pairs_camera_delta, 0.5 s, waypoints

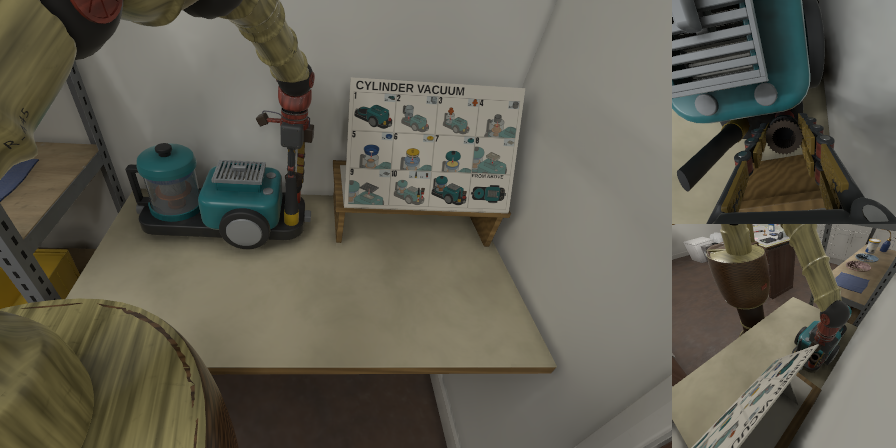R -115 -117 1019, -9 76 64, 11 -63 77, 44. Camera 703, 8 -75 -65

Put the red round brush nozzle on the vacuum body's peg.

position x=+0 y=-2 z=-2 rotation rx=+0.5 ry=+0.0 rz=-0.4 grip=+14
